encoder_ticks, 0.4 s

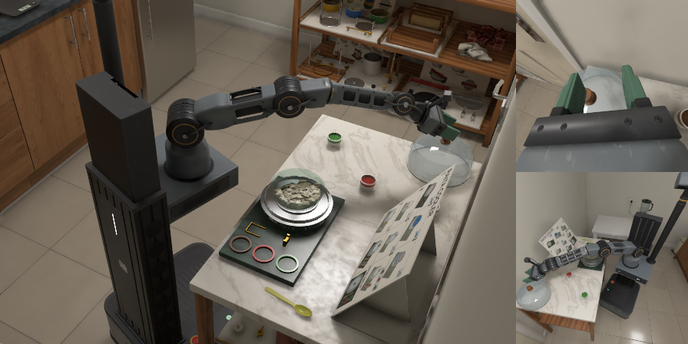R joints 39 67 34 -29 16 -148, 674 -527 188, 62 -67 -42, -73 -68 0, 54. Torso joints 505. Base. Camera -742 -1157 1222, 52 55 -65, 74 -68 2
2490,2815,2433,1715,2225,363,54,505,0,0,2048

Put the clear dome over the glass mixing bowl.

2459,2865,2360,1641,2239,442,54,505,0,0,2048
